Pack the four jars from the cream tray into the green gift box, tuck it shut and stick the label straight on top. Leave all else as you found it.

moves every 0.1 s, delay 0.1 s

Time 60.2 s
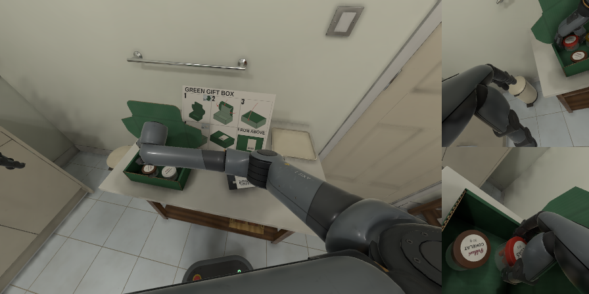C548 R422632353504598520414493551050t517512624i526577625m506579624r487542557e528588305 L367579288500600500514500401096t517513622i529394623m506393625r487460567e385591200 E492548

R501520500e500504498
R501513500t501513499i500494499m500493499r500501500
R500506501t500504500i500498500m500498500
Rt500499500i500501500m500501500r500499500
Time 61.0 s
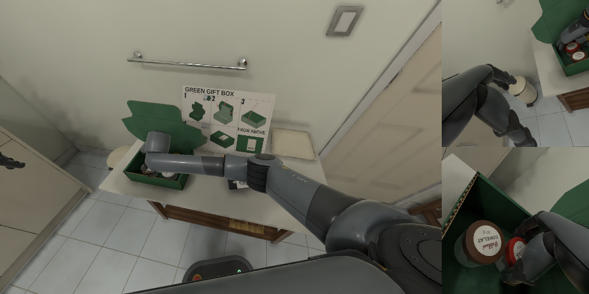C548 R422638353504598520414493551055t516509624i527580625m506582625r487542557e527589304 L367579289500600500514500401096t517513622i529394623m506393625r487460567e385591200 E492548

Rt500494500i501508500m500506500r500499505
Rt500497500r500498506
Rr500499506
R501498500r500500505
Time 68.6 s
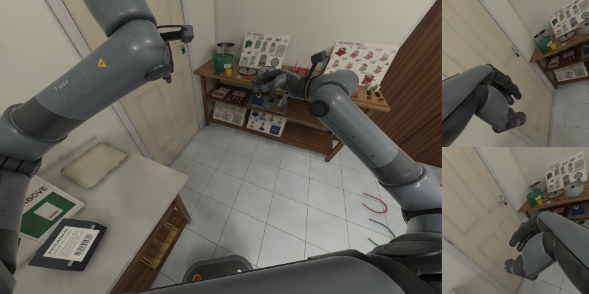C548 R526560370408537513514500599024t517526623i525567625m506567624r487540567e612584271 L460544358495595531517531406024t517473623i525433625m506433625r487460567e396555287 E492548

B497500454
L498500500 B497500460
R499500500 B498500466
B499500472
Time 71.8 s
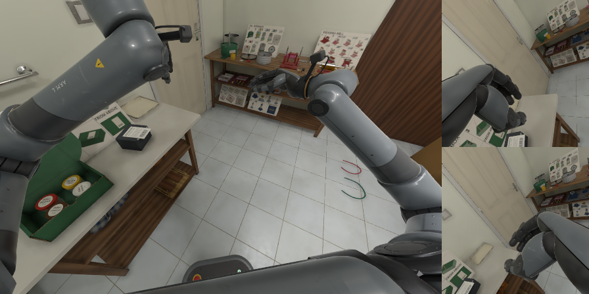C548 R526560370408537513514500599024t517526623i525567625m506567624r487540567e612584272 L459544358495595531517531406024t517473623i525433625m506433625r487460567e396556287 E492548

B505500519
B506500530
R498500500 L497500500 B508500540
B511500548
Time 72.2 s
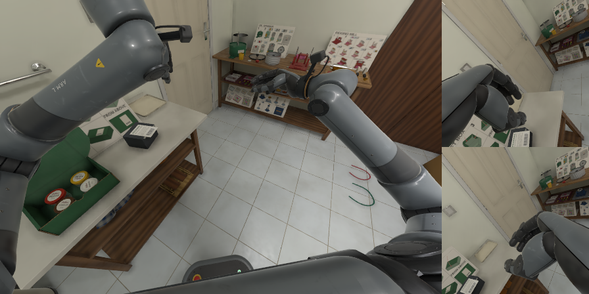C548 R526560370408537513513500599024t517526623i525567625m506567624r487540567e612584272 L459544358495595531517531406024t517473623i525433625m506433625r487460567e396556287 E492548

R498500500 B513500556
B514501563
R498500501 B515501569
L498500499500499500500 B516501574
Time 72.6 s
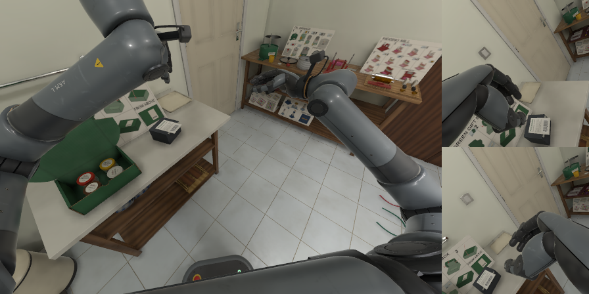C548 R525560370408537512513500599024t517526623i525567625m506567624r487540567e611584272 L459544358495595531517531406024t517473623i525433625m506433625r487460567e396556286 E492548

B518501577
B518501581
B518501582
B519502583
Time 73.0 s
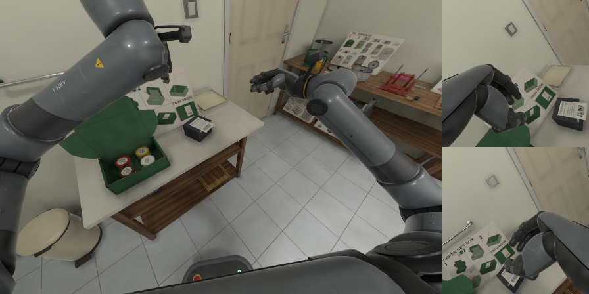C548 R525560370408537512513500599024t517526623i525567625m506567624r487540567e611584272 L458544358494595530517531406024t517473623i525433625m506433625r487460567e396556286 E492548

B519501581
B517501578
B516501573
B516501568
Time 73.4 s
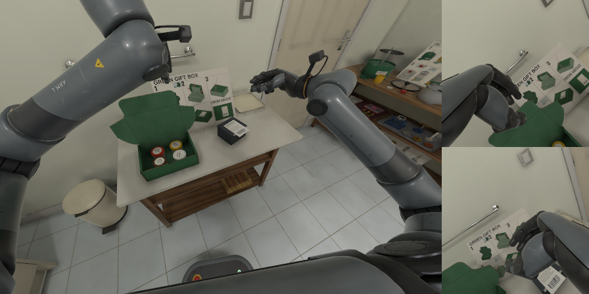C548 R525560370408537512513500599024t517526623i525567625m506567624r487540567e612584272 L458544358494595530517531406024t517473623i525433625m506433625r487460567e396556286 E492548

B514501561
B512501554
R501500499 L501499499 B511501546
B509501536
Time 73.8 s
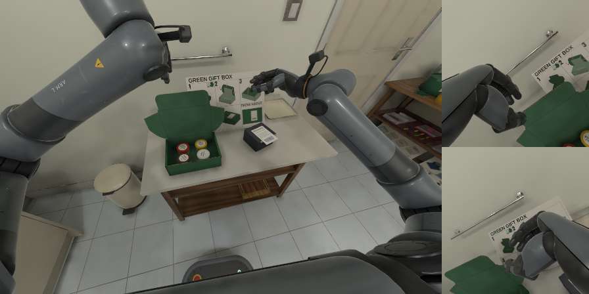C548 R525560370408537512513500599024t517526623i525567625m506567624r487540567e612584272 L459544358494595530517531407024t517473623i525433625m506433625r487460567e396556286 E492548

B506501526
R502499499 L502500500 B503500515
R503499498 L503499499500501500500
L502499499
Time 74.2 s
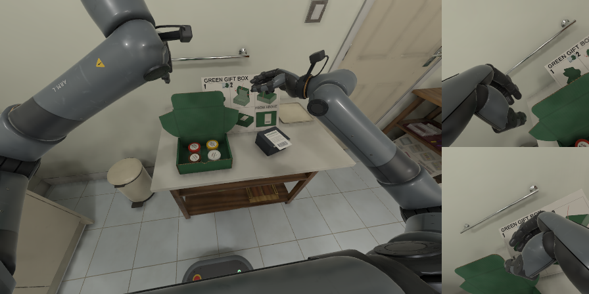C548 R526560370408538512513500599024t517526623i525567625m506567624r487540567e612584271 L459544358495595530517531406024t517473623i525433625m506433625r487460567e396556287 E492548

hold
hold
hold
hold
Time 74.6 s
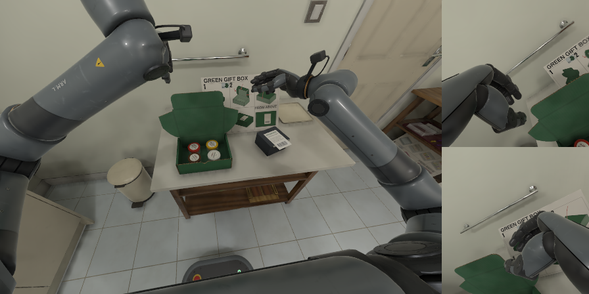C548 R526560370408537513513500599024t517526623i525567625m506567624r487540567e612584271 L459544358495595530517531406024t517473623i525433625m506433625r487460567e396556287 E492548

hold
L507512516t500499500i500501500
L514526533499501500500m500501500
L518532541
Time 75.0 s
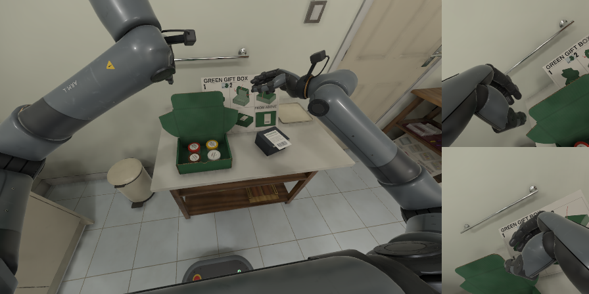C548 R526560370408537513513500599024t517526623i525567625m506567624r487540567e612584272 L462549365495595530516530406023t517473623i525434625m506433625r487460567e399557289 E492548

L518531540499501500500
L514530531
L510529522500501500500
L506528512
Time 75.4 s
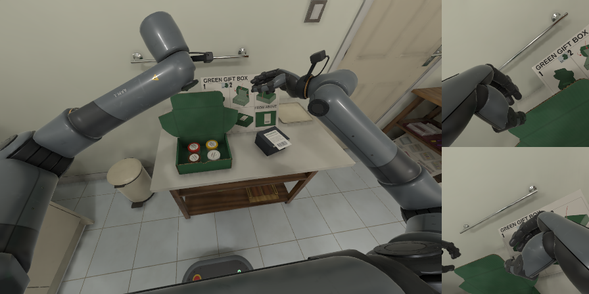C548 R526560370408537513514500599024t517526623i525567625m506567624r487540567e612584271 L468563379495596527515528405022t517472623i525434625m506434625r487460567e406561293 E492548

L502525504
L500522500e495509495
L500518499e495505496
L500511499e497505497
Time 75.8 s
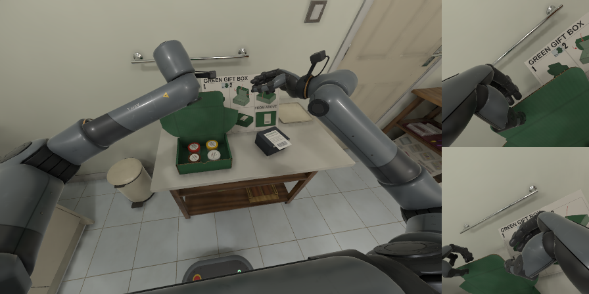C548 R526560370408537513513500599024t517526623i525567625m506567624r487540567e612584271 L468573380495596528515528405022t517472623i525434625m506434625r487460567e405565292 E492548

hold
hold
Lt500498500i500503500m500503500
Lt500496500i500505500m500505500
Lt500496500i500505500m500505500
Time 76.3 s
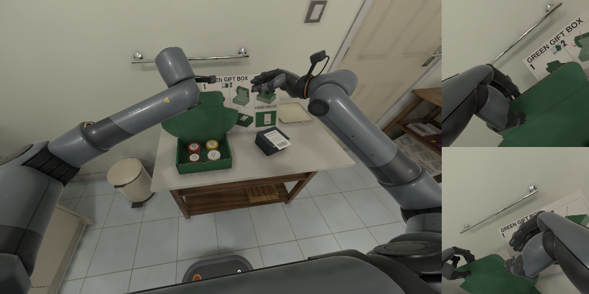C548 R526560370408537513513500599024t517526623i525567625m506567624r487540567e612584271 L468573380495596528515529405019t517471623i525435625m506436625r487460567e405566291 E492548

Lt500496500i499505500m500505500
Lt500496500i500505500m500505500
Lt500496500i499505500m500505500
Lt500496500i499506500m500505500
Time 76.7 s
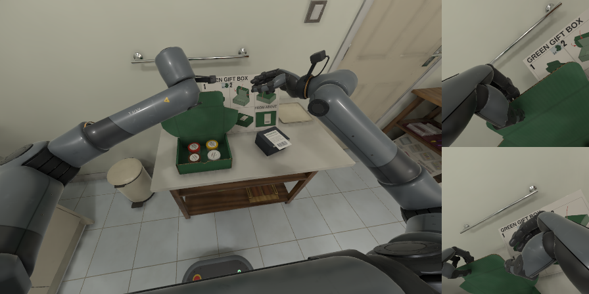C548 R526560370408537513513500599024t517526623i525567625m506567624r487540567e612584271 L469573380495596528515529405008t517466623i524442625m506442625r487460567e405566291 E492548

Lt500496500i499506500m500505500
Lt500496500m500505500
Lt500498499i500503499m500502499
Lt501491496i500505497m500504497r500500498
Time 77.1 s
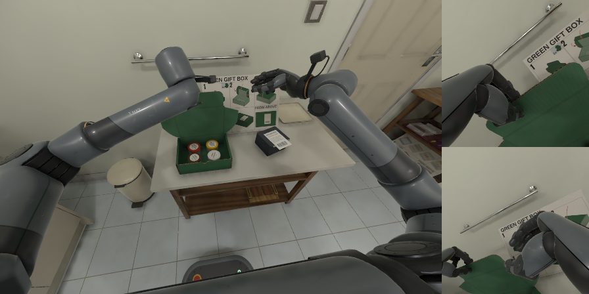C548 R526560370408537513513500599024t517526623i525567625m506567624r487540567e612584271 L469573380495596528515529405001t517464624i524447625m506447625r487460567e405566292 E492548

L500501500t502484494i499508497m500507496r500500497
L500500499501500500500t502482494i499508497m500507496r500500497
L501501494508500501500t502483494i499509497r500500497
L502502489514500502500i499509496m500508496r500500497
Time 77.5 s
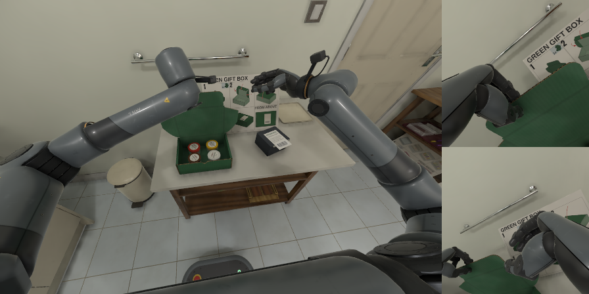C548 R526560370408537513513500599024t517526623i525567625m506567624r487540567e612584271 L469573380495595530515530406000t517462623i524447625m506447624r487460564e404567290 E492548

L502503486517500503500i499510496r500500497
L502505486518500503500r500500497
L502506487518500502500
L502508488517501502500r500499497
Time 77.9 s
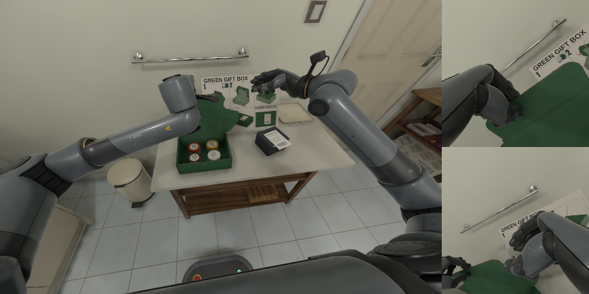C548 R526560370408537512513500599024t517526623i525567625m506567624r487540567e612584272 L469574375491584553513554417000t516462623i524447625m506447625r487460560e399573285 E492548

L502510489517501503500e491511488
L501512490517500503500e493511489
L501515491517500503500r500499499e496513490
L501517492517500503500e497514490
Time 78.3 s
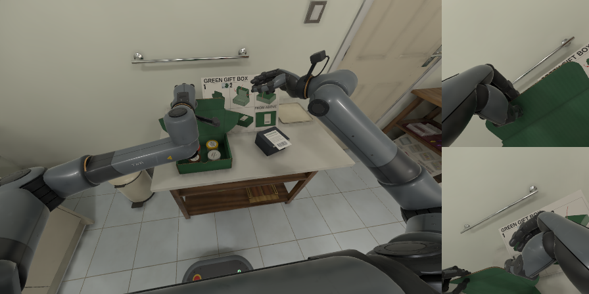C548 R526560370408537513513500599024t517526623i525567625m506567624r487540567e612584272 L470576370489567574510575434000t516461623i524446625m506446625r487459557e396578281 E492548

L501519494517500503500e499514491
L501522496517500503500e501513493
L501523497517500503500t503487495i499512495m500511495r500499500
L501522498516500503500
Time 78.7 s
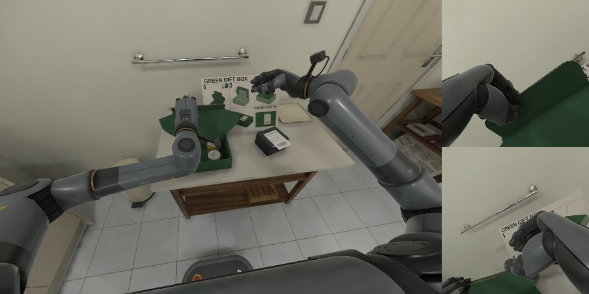C548 R526560370408537513513500599024t517526623i525567625m506567624r487540567e612584272 L471580367486544589507590457000t516460622i524446625m506445625r487458557e396583278 E492548

L501521499516500503500
L501521500517500503500t502490496i499509496m500508496
L501520501516501503500t501496499i500503499m500502499
L500519501515501502500t500499499i500499500m500499500
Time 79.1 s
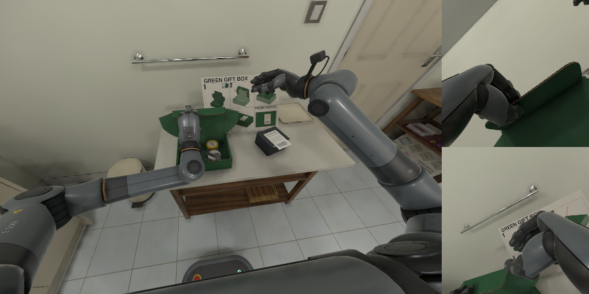C548 R526560370408537513513500599024t517526623i525567625m506567624r487540567e612584272 L471586366484518597503598482000t516462623i524447625m506447624r486457557e399588277 E492548

L500518502514500502500t500500499i500498500m500498500e512506506
L501515503511500502500t500499500i500501500
L501504502502500501500t500501500i500501499
L500495501495500499500t500504500i500498499m500498499
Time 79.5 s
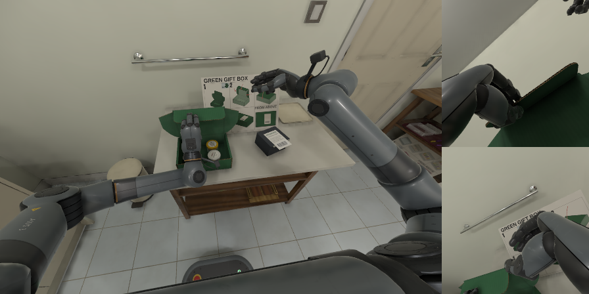C548 R526560370408537513514500599024t517526623i525567625m506567624r487540567e612584272 L471591366484500599500600500002t516462622i524443626m506443625r486457557e402590279 E492548

L500495500495500499500t500511501i501487500m500490499r500502504
Lt500511501i501486499m500487499r500501505
Lt500507501i501490498m500490499r500501505
Lr500501505
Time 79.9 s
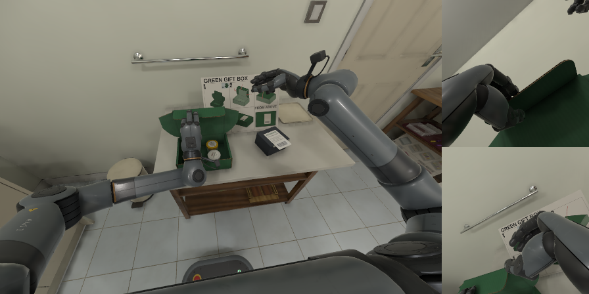C548 R526560370408537513513500599024t517526623i525567625m506567624r487540567e612584272 L471589366485505599501600495025t516472623i526430625m506430624r487459561e401589278 E492548

Lr500501505
L500499500499500500500i500502499m500502500
L500495500495500499500i500503500m500503500
L500490500491500499500i500504500m500504500
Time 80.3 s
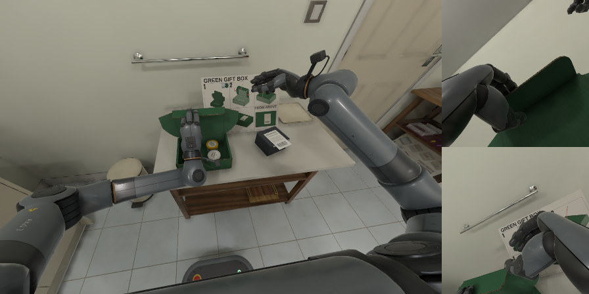C548 R526560370408537513513500599024t517526623i525567625m506567624r487540567e612584272 L471589366485507599501600493029t516473623i526428623m506428624r487460566e401589278 E492548

L499488501489500499500i500504501m500504500
L499487502488500498500i500504501m500504500
L499487502488500498500i500504500m500504500
L500486499488500498500i500502500
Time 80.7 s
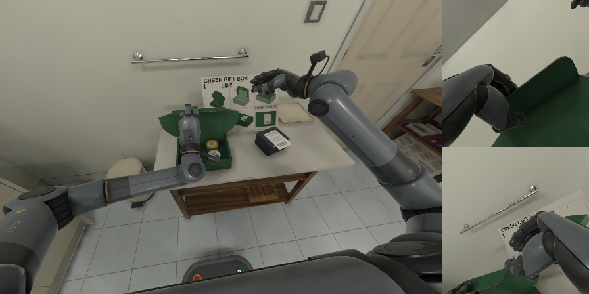C548 R526560370408537513513500599024t517526623i525567625m506567624r487540567e612584272 L471585366485524596504597476025t516473624i525432624m506432624r487460566e397586277 E492548

L502485486492500498500m500501500e494494498
L503484475495499498500m500499500e494496497
L500487473492498496500
L497491477488498493500
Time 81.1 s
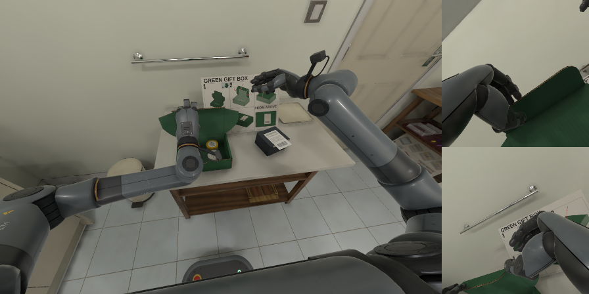C548 R526560370408537512513500599024t517526623i525567625m506567624r487540567e612584271 L472579359486537592507593464023t516473624i525433624m506433624r487460566e395585275 E492548

L494494484487497490500
L492496490486496489500
L489497494486497488500e499503496
L487497496487497487500e497502495
